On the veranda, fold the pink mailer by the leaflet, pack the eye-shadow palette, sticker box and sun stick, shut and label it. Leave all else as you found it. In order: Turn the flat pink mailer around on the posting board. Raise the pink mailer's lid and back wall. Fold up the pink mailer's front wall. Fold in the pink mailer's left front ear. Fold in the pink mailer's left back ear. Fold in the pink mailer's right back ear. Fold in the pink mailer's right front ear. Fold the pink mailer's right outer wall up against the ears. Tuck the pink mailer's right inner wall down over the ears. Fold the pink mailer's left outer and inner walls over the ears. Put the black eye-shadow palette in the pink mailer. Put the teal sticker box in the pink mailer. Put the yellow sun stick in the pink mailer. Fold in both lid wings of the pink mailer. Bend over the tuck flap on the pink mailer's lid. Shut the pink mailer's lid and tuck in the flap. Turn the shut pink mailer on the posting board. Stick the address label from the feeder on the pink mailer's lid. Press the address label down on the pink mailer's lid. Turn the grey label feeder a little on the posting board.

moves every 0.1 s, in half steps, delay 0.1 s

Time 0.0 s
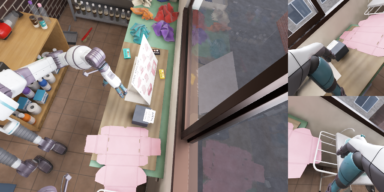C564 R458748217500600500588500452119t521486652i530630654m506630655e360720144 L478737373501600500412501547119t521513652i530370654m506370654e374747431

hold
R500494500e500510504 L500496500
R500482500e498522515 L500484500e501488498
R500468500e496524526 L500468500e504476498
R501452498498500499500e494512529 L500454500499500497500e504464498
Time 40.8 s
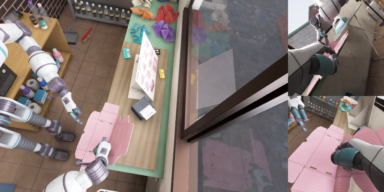C564 R466767281484599497531507595000t545599616i541637649m508549585e375734202 L421782345552583481457545579000t544404617i540364649m507450580e313721462

R499508502 L501508491505500503500
R495524504t499498501 L502524478513498505500
R495534504 L506536466511496502500
R495534504500498500500e487514511 L508544463500498493500
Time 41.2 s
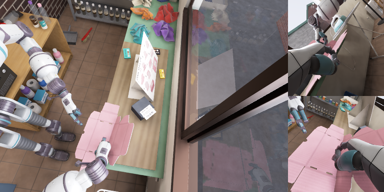C564 R465770282484599497531508595000t544596617i541636649m508550580e374735202 L421785342550585486456539580000t544404617i540364649m507450580e315726458

R496526502 L509544466489500487500
R496522502 L506542474482502483500
R499518502 L511528481485502486500
R499522502500500500500 L520510486
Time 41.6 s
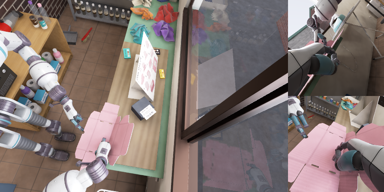C564 R465774282485599498530507595000t544596617i541636649m508550580e372736204 L423794335558579479460550577000t544404617i540364649m507450580e307734447

R499524502i499500501 L532496489498500496500
Ri499499501 L537492489
R499520502 L527484493499500502500
Ri498497501 L515466498501500503500
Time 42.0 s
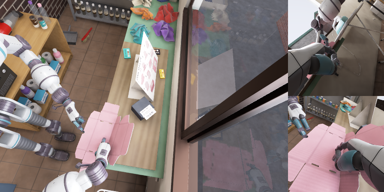C564 R465776282485599502531503595000t544596617i542640648m508550580e371737204 L428793332560577478461552576000t544404617i540364650m507450580e313737446

L503454499503500506500
Ri497495502 L500446500506500510500
Ri497493503 L502446501506500513500i499497499
Ri497492503 L507448500505500515500
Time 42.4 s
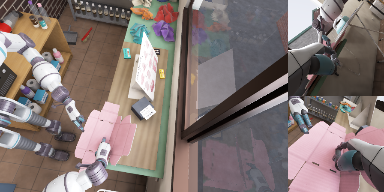C564 R465775282486599503531502595000t544596617i541641648m508550580e371737204 L429784332555581480459547578000t544404617i541366650m507450580e320733452

Ri497491503 L517450499505500515500i499496499
Ri497490504 L524450495505500515500
L531456495505500515500
Ri497490504 L539460493505500515500i498496498
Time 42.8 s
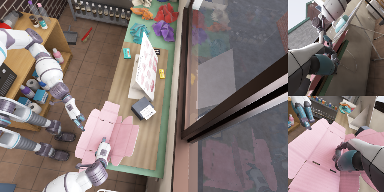C564 R465775282486599504531501595000t544596617i541640648m508550580e371737204 L430776332548586484455540580000t544404617i541366650m507450580e331730457

Ri496489504 L546468493505500515500
Ri496488504 L550476490505498515500i498495498
L554484490505498515500i498493498
Ri497487505 L558492488507498516500i497492497
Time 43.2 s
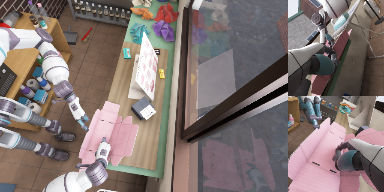C564 R465775282486599503531501595000t544596617i540639648m508550580e371737204 L438769331538592489452530582000t544404617i542368651m507450580e352729457

L558504488505498515500i496491497
L555516489503496511500i496493497
Ri498488504 L547528491502496508500
L537536492
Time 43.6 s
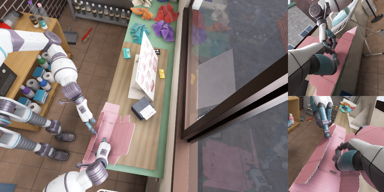C564 R465775282486599503531502595000t544596617i540638649m508550580e371737204 L447770329531595492450524583000t544404617i540361649m507450580e362731454

Ri497487504 L518524497i498499500
Ri499487504 L494498503i498500500
L469480509504496498500i498502501
Ri500488503 L449478512499496490500i499503501
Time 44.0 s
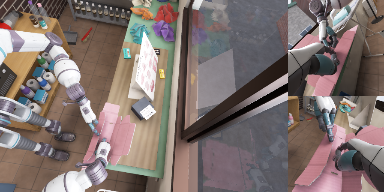C564 R465775282486599503531502595000t544596617i538636650m508550580e371737204 L449771328530595490449524583000t544404617i539358647m507450580e362730454

Ri500488503 L434494514494498483500i499503501
L430514517492498479500i500504502
L436524522492498482500i500504502
L448524537i500505502
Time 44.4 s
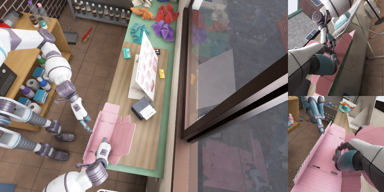C564 R466775282486599503531502595000t544596617i539636649m508550580e371737204 L436770331541590486452535581000t544404617i539360648m507450580e341729459

Ri500488504 L466516557i500506502
L487510576502498501500
L500506586502500504500i501500500
L507504590503500506500
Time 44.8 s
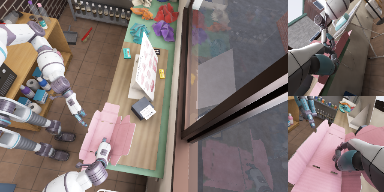C564 R466775282486599503531502595000t544596617i540636649m508550580e371737204 L430773344543589486452536580000t544404617i539365650m507450580e334715470

L508502572
L506502536
L502502508
hold
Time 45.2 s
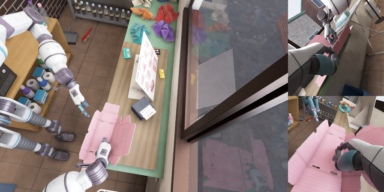C564 R466775282486599503531502595000t544596617i540636650m508550580e371737204 L431773356541590486452534581000t544404617i540364650m507450580e335705476

Ri500488504
hold
Le481518489
Le464532479
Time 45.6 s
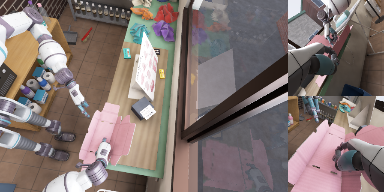C564 R466775282486599503532502595000t544596617i540636650m508550580e371737204 L431773356541590487452534581000t544404617i540364650m507450580e334706475

Le454538473
Le455538471
Le455540466
Le452542463
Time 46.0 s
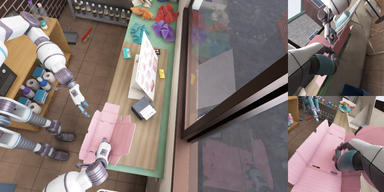C564 R466775282486599503532502595000t544596617i540636650m508550580e371738204 L431773356541590487452534581000t544404617i540364650m507450580e325714470

Le451544457
Le452544455
Le453546449
L501500498e450548443
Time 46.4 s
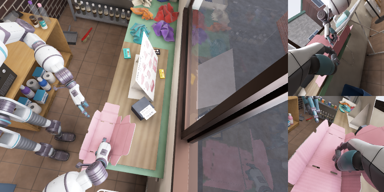C564 R466775282486599503532502595000t544596617i540636650m508550580e371738204 L431773356541590487452534581000t544404617i540364650m507450580e315723461

Le450550435
Le453550430
Le453552423
L503500499e453554414
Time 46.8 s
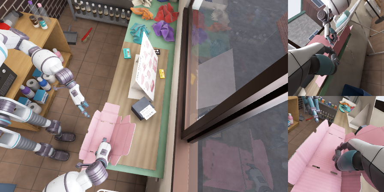C564 R466775282486599503532502595000t544596617i540636650m508550580e371738204 L431773356541590487451534581000t544404617i540364650m507450580e305733447

Le463544425
Le482524457
hold
hold
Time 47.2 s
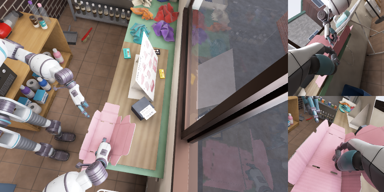C564 R466775282486599503532502595000t544596617i540636650m508550580e371738204 L431773356541590487451534581000t544404617i540364650m507450580e300739438

L500520512490494506500
Ri499489503 L501540522481488509500e480492498
L502554529475482511500e477488500
L505550526475482511500e481492500
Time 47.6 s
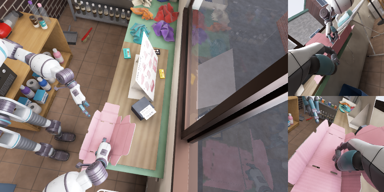C564 R466775282486599503532502595000t544596617i540636650m508550580e371737204 L431778358538591481445538575000t544404617i540364650m507450580e297737438

L513534522475482511500
L523514512478484510500
L531494502487490506500
L535482495
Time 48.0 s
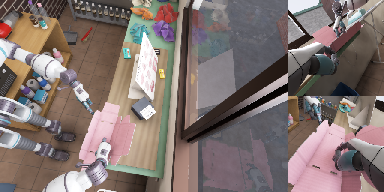C564 R466775282486599503531502595000t544596617i540636649m508550580e371738204 L434784362534589470434545560000t544404617i540364650m507450580e297738437

L540476496500506504500
L542474499503512511500
L547474500504516516500e592506536
Ri500488504 L546474493504518516500i500499500e602504532
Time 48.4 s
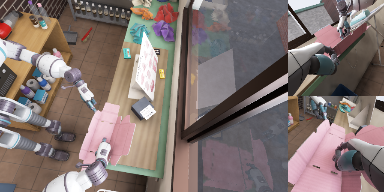C564 R466775282486599502531502595000t544596617i540636649m508550580e371738204 L442779361528591469435541564000t544404617i540365650m507450580e311741441

L542474483506520517500e607502531
L538474476509522517500i500497499e610500526
L529476471510522518500i500496498
L520478466511522516500
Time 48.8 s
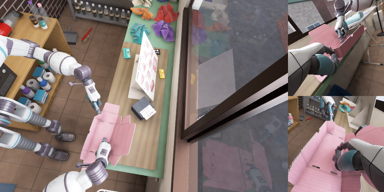C564 R466775282486599502531502595000t544596617i540636650m508550580e371737204 L449774357513595472441530575000t544404617i540367651m507450580e333741446

L511484465512522514500i501495498
L506488471512518512500i501495498
L500492504503504502500
Ri499489504 L494494541492488493500
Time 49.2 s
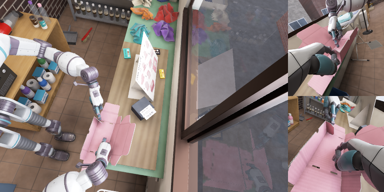C564 R466775282486599503531502595000t544596617i540636650m508550580e371737204 L451771351501598479449518584000t544404617i540362649m507450580e346739447

L479494562486482489500
L476490565487480487500i501501501e401484514
L497486552491474492500i500502501e424498495
L531484537491468499500i500503501e463516476
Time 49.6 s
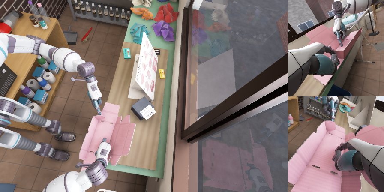C564 R465775282486599503532502595000t544596617i540636650m508550580e371738204 L448768363511595472440529575000t544404617i541361649m507450580e328737450

L566490525491468504500
L589506522491472507500
L603522514493482512500
L609532504494492515500e605524472
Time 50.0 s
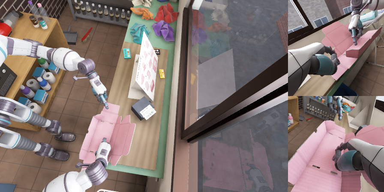C564 R466775282486599502531502595000t544596617i540636650m508550580e371737204 L462768368514594468425531559000t544404617i540364649m507450580e336742444

Ri500489503 L607536489496504519500e626516472
L597538474498514522500e636506471
L579530461500522523500e636496471
L556524452503528523500e624490467
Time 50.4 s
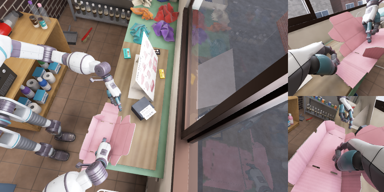C564 R466775282486599502531502595000t544596617i540636650m508550580e371737204 L482775365498594465424522562000t544404617i540364649m507450580e363744437

L530516446505530524500
L512504449505528519500
L488496470505518512500
L471488494
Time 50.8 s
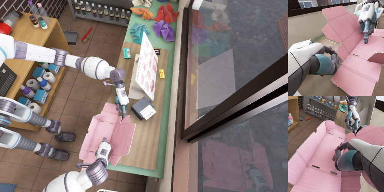C564 R466775282486599503531502595000t544596617i541636650m508550580e371737204 L486777354477593470436509577000t544404617i540364649m507450580e380741432

Ri498489503 L464482509502504497500
L466480510502508492500
L467482508504512489500
L468486502506512490500i500501501
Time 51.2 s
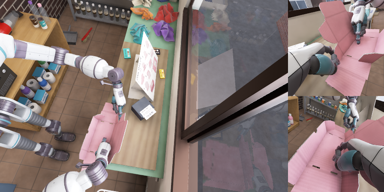C564 R465775282486599503531502595000t544596617i540636649m508550580e371737204 L479774356479594473440509580000t544404617i540363649m507450580e375740437

L472488493507514488500
L474488485508516486500
L480488474508518486500
L490490466508518486500
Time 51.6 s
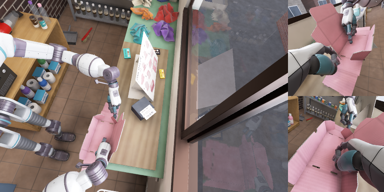C564 R466775282486599503531502595000t544596617i540636649m508550580e371737204 L474771355486597481449510585000t544404617i539364650m507450580e373739440

L500494461509518485500i502500500
R497514498i500489504 L505496464508516486500
R497494498 L505494499501504498500i502499499
R494474494490500501500 L509488540495492509500
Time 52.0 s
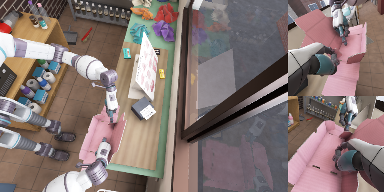C564 R465775282486599502531502595000t544596617i540636650m508550580e371737204 L473769348493599487460509591000t544404617i540365650m507450580e377739438

R490466482499508495500i500492503 L516484563490486513500i501498499
R484468468511520490500i500505499 L524480558491486511500i499499500
R480476444518526490500i500509497 L515470534492490502500
R484476425521528492500i500508497 L501462505493496491500
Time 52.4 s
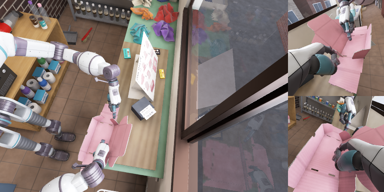C564 R463769278490599506540498592000t544596617i540629652m508550580e362737197 L477766359488597481451511587000t544404617i541364650m507450580e375736442

R486476413521530496500i500505498 L488466477498500485500e482508499
R488482410519530500500 L479478453504502486500e491514488
R493488410517532503500 L472492430511506490500e506516478
R498492413517532507500 L468500413517508494500e526512469
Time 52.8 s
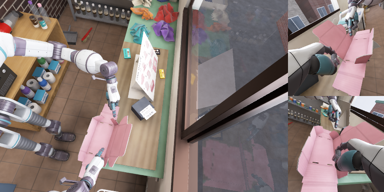C564 R461764261496598521558485580000t544596617i540636650m508550580e345735188 L475759353497598480453516587000t544404617i540364650m507450580e374738441

R503502425513532513500 L465512405524512498500e541512459
R507512437512532514500 L465520405528514500500e553512450
R509524457509532517500 L470526417530516504500e559510447
R510532476506530517500 L475526429529518506500
